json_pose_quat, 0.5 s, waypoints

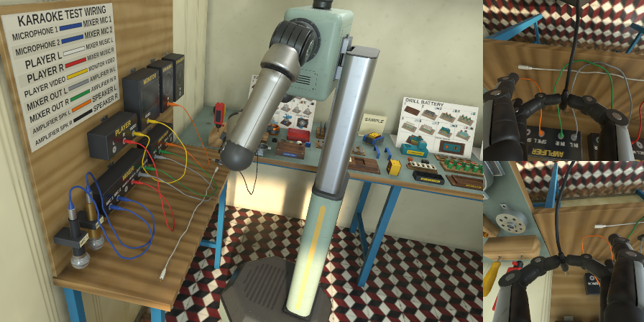R 347 -168 153, 50 9 -86, -22 97 -3, 7, tips 0 -14 129, 23 77 146, 0 10 132, -23 77 146. L 334 72 119, 38 3 -92, -22 97 -5, 7, tips 0 14 129, 23 -76 146, 0 -10 132, -23 -77 146. Base. Camera -184 1224 821, 31 -82 -48, -91 -39 9
{"right": {"position": [0.347, -0.168, 0.153], "rotation": [0.263, -0.112, 0.958, 0.017], "gripper": 0.007, "thumb": [0.000, -0.014, 0.129], "index": [0.023, 0.077, 0.146], "middle": [0.000, 0.010, 0.132], "ring": [-0.023, 0.077, 0.146]}, "left": {"position": [0.334, 0.072, 0.119], "rotation": [0.194, -0.113, 0.974, -0.005], "gripper": 0.007, "thumb": [0.000, 0.014, 0.129], "index": [0.023, -0.076, 0.146], "middle": [0.000, -0.010, 0.132], "ring": [-0.023, -0.077, 0.146]}, "base": [0.000, 0.000, 0.000]}

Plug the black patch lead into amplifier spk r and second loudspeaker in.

{"right": {"position": [0.347, -0.163, 0.154], "rotation": [0.265, -0.108, 0.958, 0.015], "gripper": 0.000, "thumb": [0.000, -0.005, 0.124], "index": [0.023, 0.078, 0.146], "middle": [0.000, -0.006, 0.122], "ring": [-0.023, 0.077, 0.145]}, "left": {"position": [0.334, 0.077, 0.118], "rotation": [0.193, -0.117, 0.974, -0.006], "gripper": 0.000, "thumb": [0.000, 0.005, 0.124], "middle": [0.000, 0.006, 0.122], "ring": [-0.023, -0.076, 0.145]}, "base": [0.000, 0.001, 0.001]}
